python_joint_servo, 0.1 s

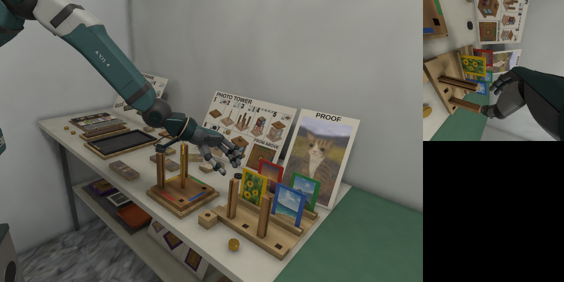R joints 102 46 95 -21 -62, -109 -694 196, -63 -44 -64, 54 -84 4, 39, tips 15 20 124, 21 74 125, 4 74 125. Torso joints 745. Base. Camera -694 -454 535, 88 -28 -39, -29 -96 5
arm.servo_j([1.777, 0.794, 1.653, -0.368, -1.077])
arm.gripper.move(0.039)
arm.move_thumb(0.015, 0.020, 0.124)
arm.move_index(0.021, 0.074, 0.125)
arm.move_middle(0.004, 0.074, 0.125)
torso.move(0.745)
base.move(0.000, 0.000, 0.000)

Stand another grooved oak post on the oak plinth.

arm.servo_j([1.775, 0.793, 1.654, -0.370, -1.077])
arm.move_thumb(0.016, 0.020, 0.124)
base.move(-0.043, 0.000, -0.001)
